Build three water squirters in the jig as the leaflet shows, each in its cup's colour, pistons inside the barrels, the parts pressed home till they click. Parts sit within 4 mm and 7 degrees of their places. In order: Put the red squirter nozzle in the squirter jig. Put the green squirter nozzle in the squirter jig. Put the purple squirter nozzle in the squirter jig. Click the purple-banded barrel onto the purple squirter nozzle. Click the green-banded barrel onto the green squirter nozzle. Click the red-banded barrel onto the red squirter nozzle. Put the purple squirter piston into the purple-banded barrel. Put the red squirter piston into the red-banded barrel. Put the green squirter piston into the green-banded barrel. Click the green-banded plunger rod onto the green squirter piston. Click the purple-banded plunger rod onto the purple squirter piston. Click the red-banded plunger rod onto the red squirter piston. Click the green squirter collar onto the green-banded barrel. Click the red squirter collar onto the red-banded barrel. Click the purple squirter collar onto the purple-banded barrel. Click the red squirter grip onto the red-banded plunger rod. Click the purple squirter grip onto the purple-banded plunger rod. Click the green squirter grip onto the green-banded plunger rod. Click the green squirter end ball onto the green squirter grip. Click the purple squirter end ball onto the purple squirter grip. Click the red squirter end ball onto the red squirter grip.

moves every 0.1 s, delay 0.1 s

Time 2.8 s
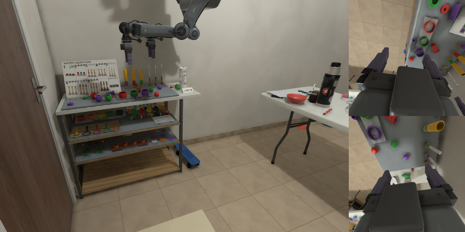C524 R453554675500600500465500594094e541508696 L423552590500600500465500594094e513502578

hold
B500500503
B500500511
B501500523
B501500534
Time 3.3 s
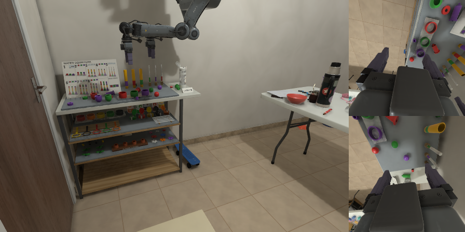C524 R453554673500600500463500593094e540508695 L424552587500600500463500593094e514502578

B501500544
B502500552
B502500560
B502500567
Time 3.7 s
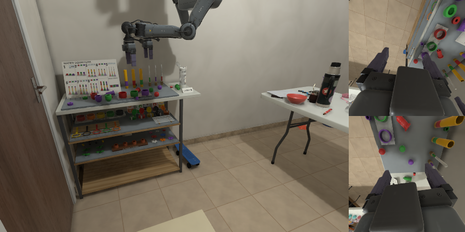C524 R448554662500600500452500588094e532508694 L430552573500600500452500588094e521502574

B502499572
B502499575
B502499576
B502500576
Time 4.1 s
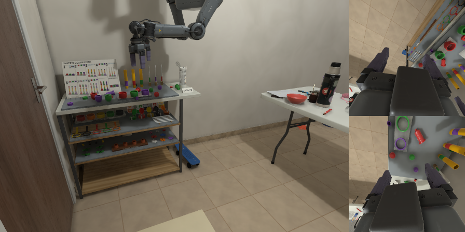C524 R443554640500600500434500575094e518508691 L445552549500600500434500575094e533502571

B502500574
B502499570
B502499565
B502499559
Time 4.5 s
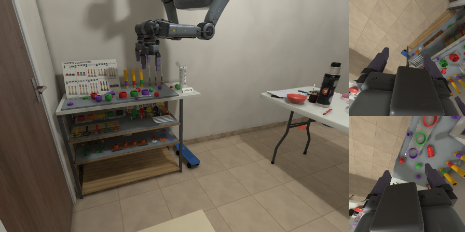C524 R444554615500600500417500556094e505508683 L469552527500600500417500556094e547502570

B502499551
B501500542
B501500532
B501500521
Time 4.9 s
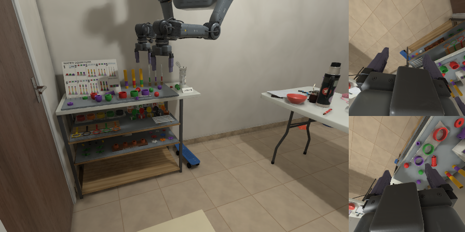C524 R447554600500600500410500543094e496508676 L485552517500600500410500543094e557502572

B500500510
hold
hold
hold
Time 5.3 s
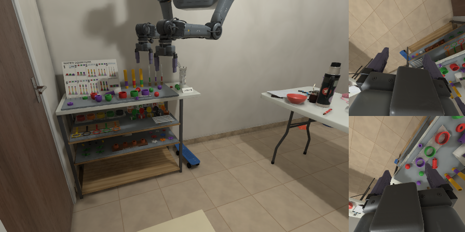C524 R448554598500600500409500540094e495508675 L488552516500600500409500540094e559502572

hold
hold
R494501501500500500475 L506499500
R485502502 L514497500499500500500
R473503504500500501500 L525495500497500502500
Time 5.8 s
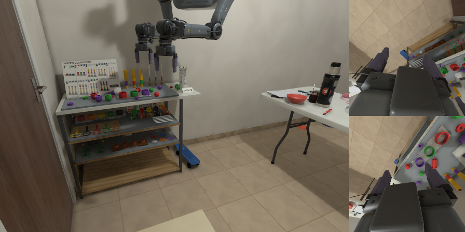C524 R447554598500600500409500540094e495508674 L489552516500600500409500541094e560503573

R462504505 L535494499494500504500
R455505507499500502500e494507475 L543493499490500505500
R451506507499500503500e489506476 L547491497486500506500
R450506508500500504500e482506479 L548491498485500507500
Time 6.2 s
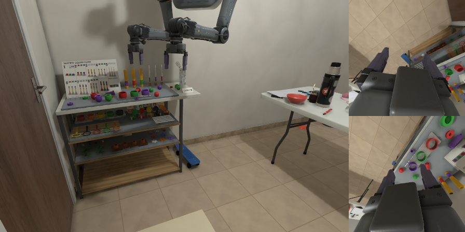C524 R431556599499600499409499540069e494510665 L504549516495599490409500540094e575509579

R448505507500500504500 L547491498485500507500
R448505507499500504500 L547490498485500507500
R448505507499500504500 L547490497485500507500
R449506508500500504500 L547490498486500507500
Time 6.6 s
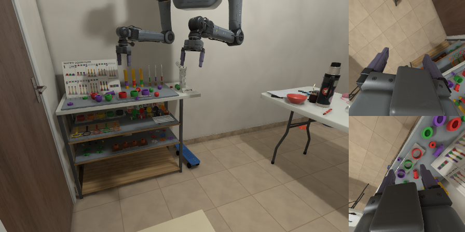C524 R409558601494600498409496540069e486513654 L525545516485593467409500541094e603512589

R448505508500500505500 L547489497486500507500
R447505508499500505500 L548489498485499507500
R448506507499500504500 L548489498485499507500
R449506507499500504500 L548489497485500507500
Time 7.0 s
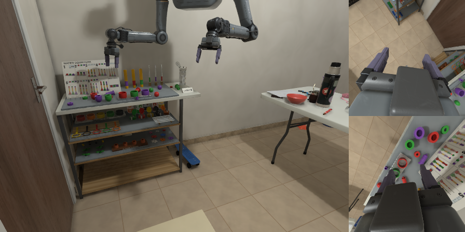C524 R386561604489599497409491540069e473513647 L546540516477581447408500540094e630504601

R448504508500500504500 L546489498485500507500
R449505508500500504500 L545489499488500506500
R449505507499500504500 L540490499492500504500
R452505506 L528494499495500502500
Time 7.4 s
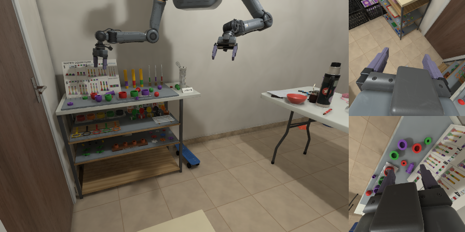C524 R363564606484599495409487540069e456510642 L567535516469566431409500540094e653486611

R456503506500500502500 L516497500e513482502
R467501505 L508499500e507491498
R481502503
R492502502
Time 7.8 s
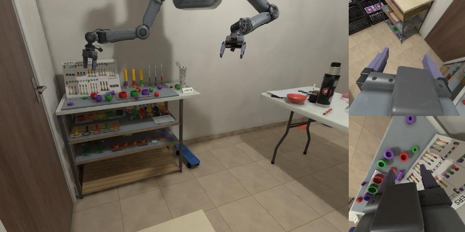C524 R344566608482598495410485541069e440503639 L576533517468562428409500541094e660477612

hold
hold
hold
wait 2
Re499499505
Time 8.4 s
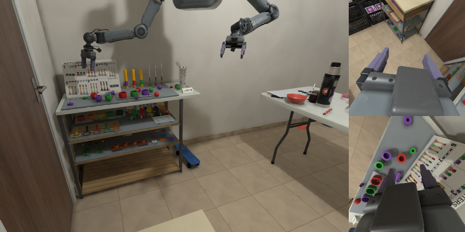C524 R342566608481598495410485541069e439502639 L576533517468562428409500540094e660477613

Re495498511
Re492496513
Re491495513
Re489494513
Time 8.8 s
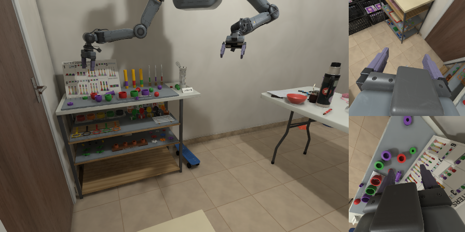C524 R342566608481598495410485541069e436502642 L576533517468562428409500540094e660477613

Re488492513
Re486490513
R499499499499500500500e485489513
Re484488513
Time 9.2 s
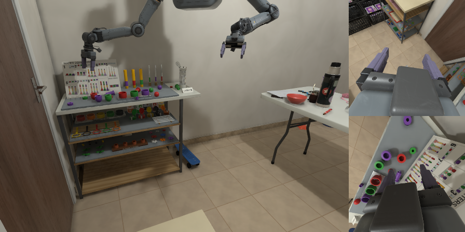C524 R343566608481598495410484540069e431498648 L576533517468562428409500540094e660477613

R500500500e483485513
Re482484513
Re482483512
Re483482511
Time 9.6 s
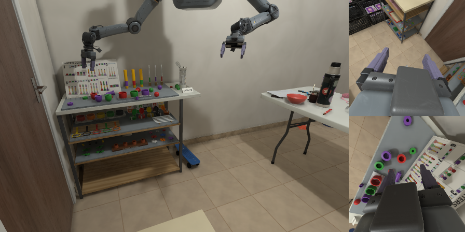C524 R342566608481598495410484541069e423492654 L576533517468562428409500540094e660477613

Re483480510
Re483480508
Re484480507
Re485480506
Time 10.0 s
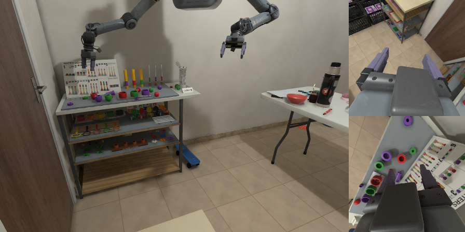C524 R342566608481598495410485541069e415484658 L576533517468562428409500540094e660477613

Re486480504
Re487480503
Re487480502
Re488481500
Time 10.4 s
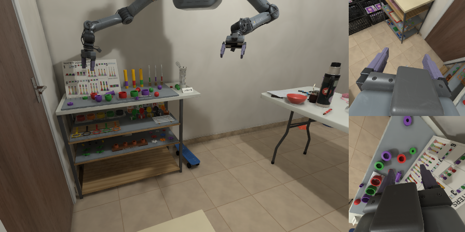C524 R342566608481598494410485541069e409475659 L576533517468562428409500540094e660477613

Re489481499
Re491484499
hold
hold
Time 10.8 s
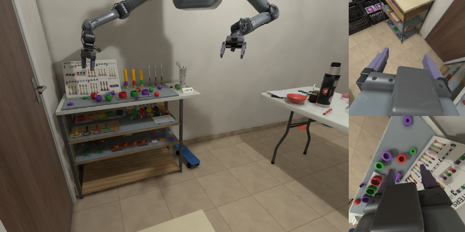C524 R342566608481598494410485541069e404467659 L576533517468562428409500540094e660477613

R501500500
R501499500501496499500
R501498500501491498500
R501497499501482497500
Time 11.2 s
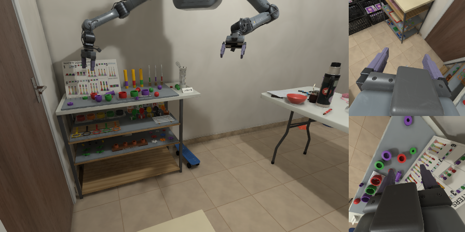C524 R343566608482598494409485538069e404466659 L576533517468562428409500540094e660477613

R501496500502475496500
R502496500503471496500
R502496500503469495500
R502496500504468495500
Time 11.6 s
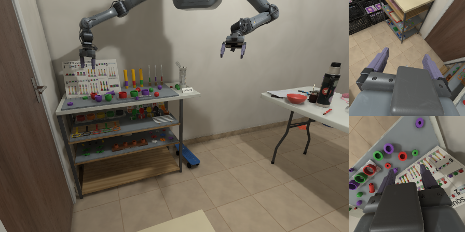C524 R343564608489599492401490504069e402464656 L576533517468562428409500540094e660477613

R502496500505468496500
R502496501505469497500
R502496501504472498500
R500496501504480499500
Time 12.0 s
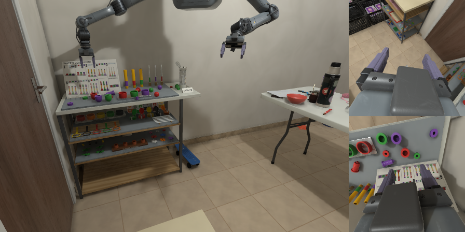C524 R344563609498600496408496462069e401462647 L576533517468562428408500540094e660477613

R500498501503488499500
R501499500501494499500
hold
hold
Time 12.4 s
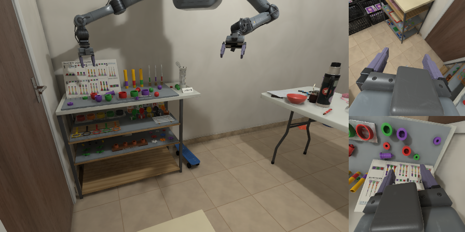C524 R344561609500600500422500438069e401461643 L576533517468562428408500540094e660477613

hold
hold
R499503500 L500503500
R500508500e500507500 L500508500e500508500
R500514499e499514503 L500514500e500515500
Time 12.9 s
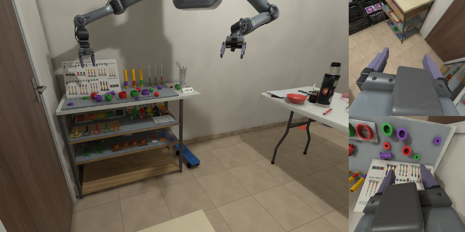C524 R344562609500600500422500438069e401462642 L576534517468562428409500540094e660477613

R500519501e500520503 L500519500e501520500
R500523500e501522499 L500522500e499522500
R500528500e502524495 L500527500e498523501
R500525499e501523497 L500525500e499522501
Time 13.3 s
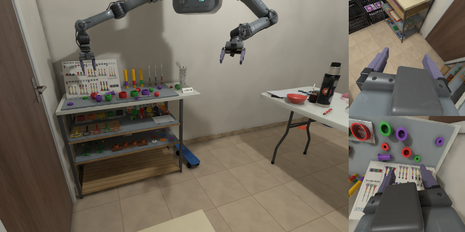C524 R344570609500600500421500438069e401470642 L576542517468562428409500540094e660486613

R500522499e500521500 L500522500e499521501
R499521500e500521501 L500521500e500521501
R500520500e500521501 L500521500e500521500
R500520500e500521501 L500520500e500520500
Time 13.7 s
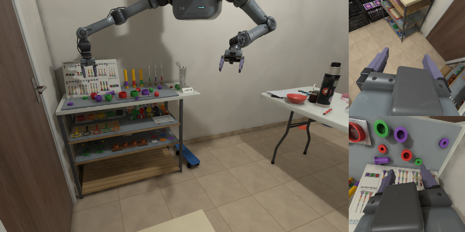C524 R344581609500600500422500438069e401480641 L576553517468562428409500540094e660496613

R500521500e500521501 L500520500e500520500
R500521500e500521501 L500520500e500520500
R500521500e500521500 L500521500e500521500
R500521500e500521500 L500522500e500521500
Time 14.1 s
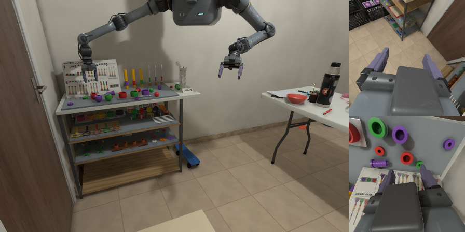C524 R344590609500600500422500438069e401489641 L576562517468562428409500540094e660505613

R500521500e500521501 L500521500e500521500
R500521500e500521501 L500521500e500521500
R500521500e500521501 L500521500e500521500
R500519500e500520503 L500518500e501520500
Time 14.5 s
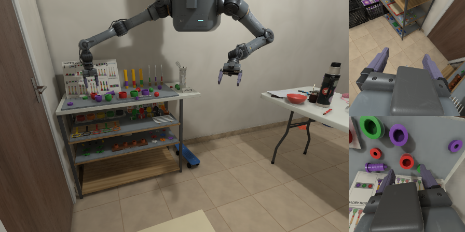C524 R344600609500600500422500438069e401499641 L576572517468562428409500540094e660515613

R499514500e499517506 L500513500e502517499
R499507500e499510504 L500508500e502510499
Le500503499
hold
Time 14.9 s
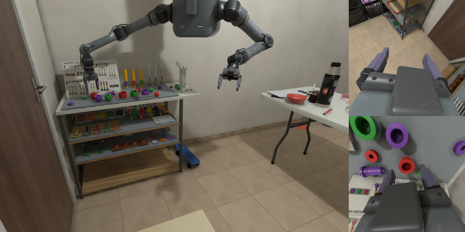C524 R344606609500600500421500438069e401506643 L576578517468562428408500540094e660522613

hold
hold
hold
R500504500
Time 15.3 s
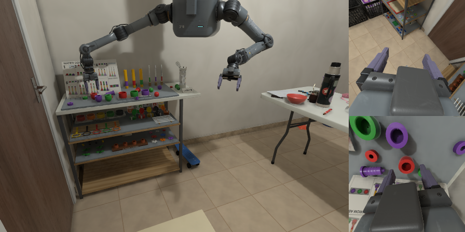C524 R344606609500600500421500438069e401506642 L576578516468562428408500540094e660522613

R501509500500500501500
R501515499
R501518499
R501514498
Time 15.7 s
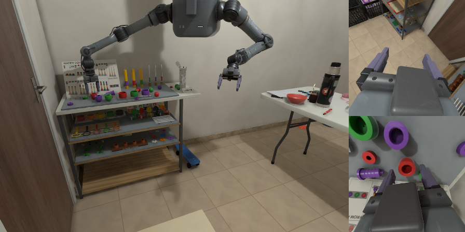C524 R344611609500600500421500438069e402508640 L576578517468562428408500540094e660522613

R499509500500500500460
R499505501500500500460
R500503499500500500460
hold
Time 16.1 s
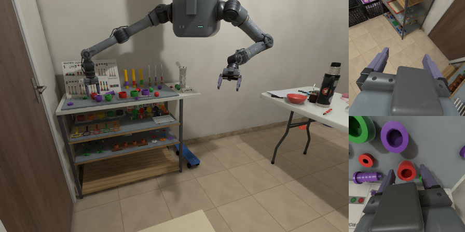C524 R344614608500600500421500438069e404510634 L576578516468562428408500540094e660522613

hold
R499500500500500500460
R499500501500500500460
R500500500500500500490
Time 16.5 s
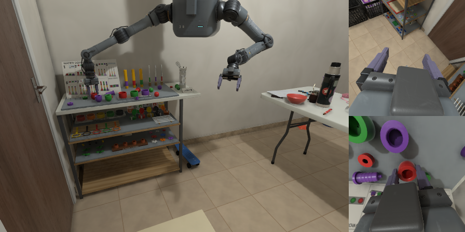C524 R344615608500600500422500438048e404510632 L576578517468562428408500540094e660522613

R500500501500500500490
R500500500500500500490
hold
hold
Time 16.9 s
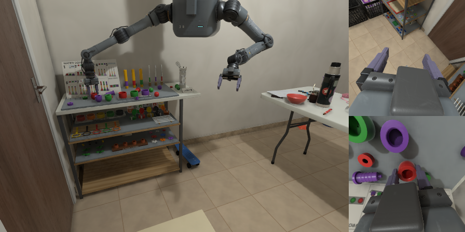C524 R344615609500600500422500438048e404510632 L576578517468562428409500540094e660522613

hold
hold
R500493500
R502484500500499500500
R506472502500496500500
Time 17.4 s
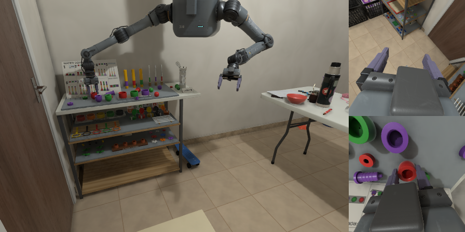C524 R345613608500600500422500438048e404509635 L576578516468562428408500540094e660522613

R512465501500492500500
R523469501500489500500
R535479501500486499500 L500500500
R545487502500484499500
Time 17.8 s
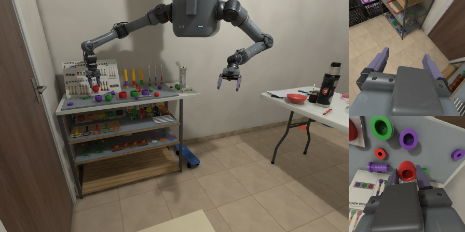C524 R350600609499600500429499430048e400502655 L576578516468562428409500540094e660522613

R551491502500483499500
R554494502500483499500
R555495501499483499500
R556495502499482499500
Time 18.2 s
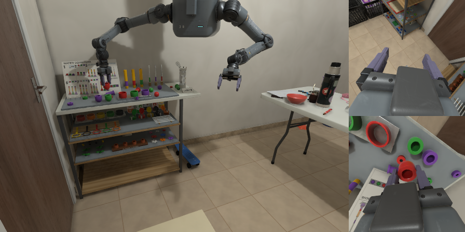C524 R374595611499600501451500413048e399492669 L576578517468562428409500540094e660522613

R554496502500483499500
R545501501500487499500
R533507501500493499500
R519511501500497499500
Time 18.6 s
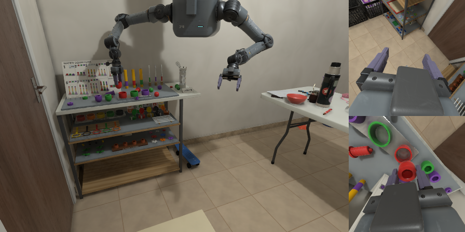C524 R394594613499600500470500404048e399484674 L576578517468562428408500540094e660522613

R508512500
R501509500
R499504500
hold
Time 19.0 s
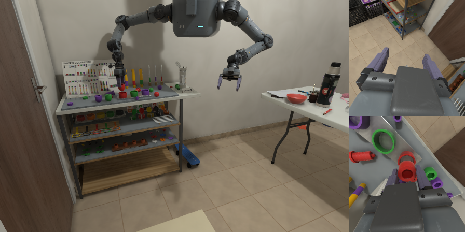C524 R399599614500600500473500404048e399487674 L576578517468562428408500540094e660522613

hold
hold
R501505499
R502512499
R502521500
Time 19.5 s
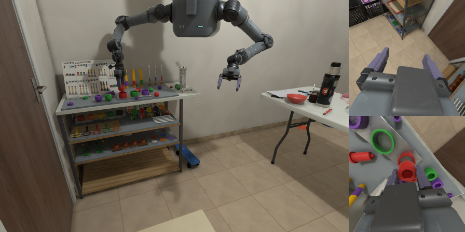C524 R399601613500600500473500404048e400488674 L576578517468562428409500540094e660522613

R500525500e504520498
R500521500e504518499
R500515500500500501518
R499508499
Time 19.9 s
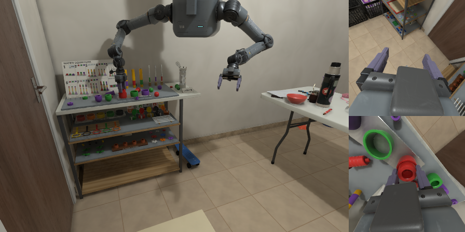C524 R399610613500600500473500404048e401496673 L576578517468562428408500540094e660522613

hold
R499500500
hold
hold
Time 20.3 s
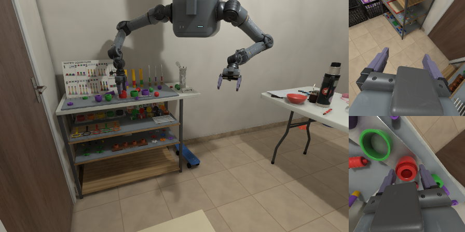C524 R399611613499600500473500404066e401498672 L576578517468562428409500540094e660522613

hold
hold
hold
hold
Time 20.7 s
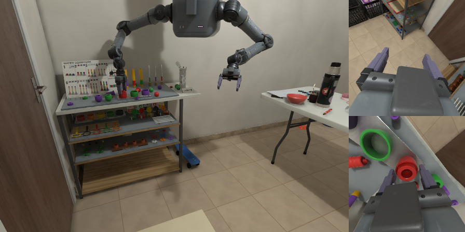C524 R399611613499600500473500404066e401497673 L576578517468562428409500540094e660522613

hold
hold
hold
hold
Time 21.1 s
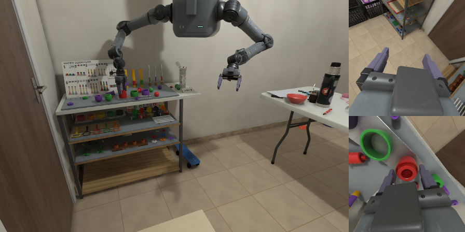C524 R399611613499600500473500404066e401497673 L576578517468562428409500540094e660522613

hold
hold
hold
hold
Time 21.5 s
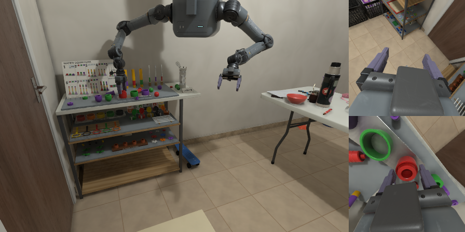C524 R399611613499600500473500404066e401497673 L576578517468562428409500540094e660522613

R500493500
R500485499
R495477497
R490474494500500499503
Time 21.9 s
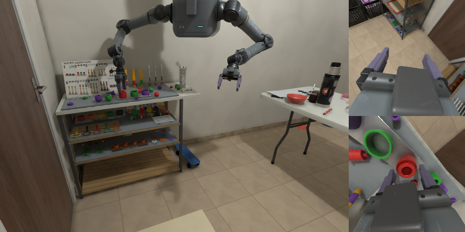C524 R399607613499600500473500404066e401495673 L576578517468562428409500540094e660522613

R478483487
R467495481
R462501476
R460504476
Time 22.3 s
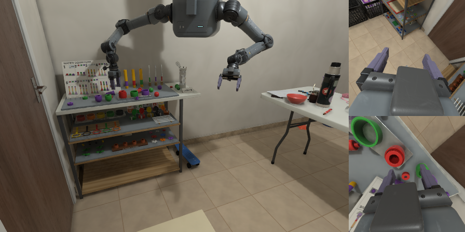C524 R390601607500600500473500404069e400495670 L576578517468562428409500540094e660522613

R467506480
R477507486
R488510494
R497511499
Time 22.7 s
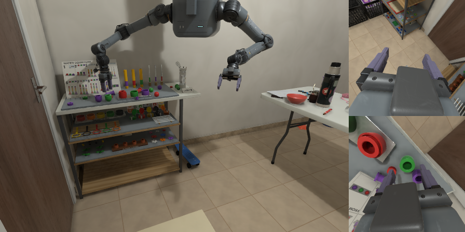C524 R375604598501600500473500404069e401505660 L576578517468562428408500540094e660522613

R500507500
R500502500
hold
hold
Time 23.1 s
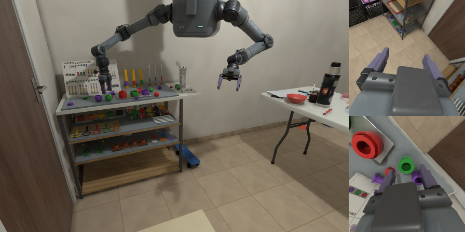C524 R375606598500600500473500404069e401506658 L576578517468562428408500540094e660522613

hold
R500503500499500500500
R500508500
R501514500
R501517499
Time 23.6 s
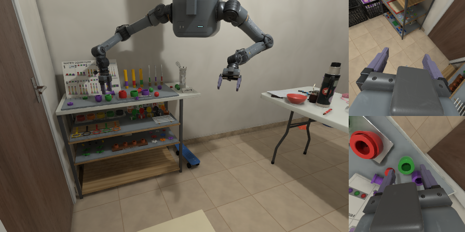C524 R375608598500600500473500404069e402507659 L576578517468562428409500540094e660522613

R501514499
R500509499500500500460
R499504500500500500460
R500502500500500500460
